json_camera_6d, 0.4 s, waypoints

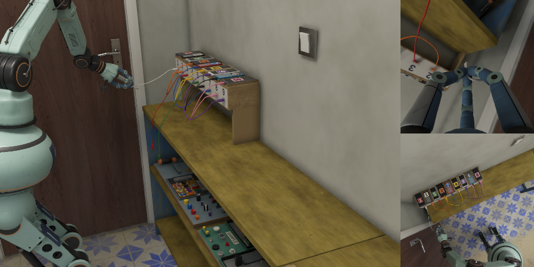R -329 -234 2116, 73 39 56, -51 -23 83, 0, tips 0 -8 147, 8 5 148, -5 3 147. Base. Camera 1460, -5 -93 -37
{"arm": {"position": [-0.329, -0.234, 2.116], "rotation": [-0.452, 0.891, -0.026, -0.510, -0.235, 0.828], "gripper": 0.000, "thumb": [0.000, -0.008, 0.147], "index": [0.008, 0.005, 0.148], "middle": [-0.005, 0.003, 0.147]}, "base": [0.000, 0.000, 0.000]}

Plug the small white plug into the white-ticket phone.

{"arm": {"position": [-0.309, -0.273, 2.097], "rotation": [-0.118, 0.948, -0.296, -0.573, 0.179, 0.800], "gripper": 0.000, "thumb": [0.000, 0.002, 0.142], "index": [-0.007, -0.003, 0.139], "middle": [0.007, -0.004, 0.139]}, "base": [0.000, 0.000, 0.000]}
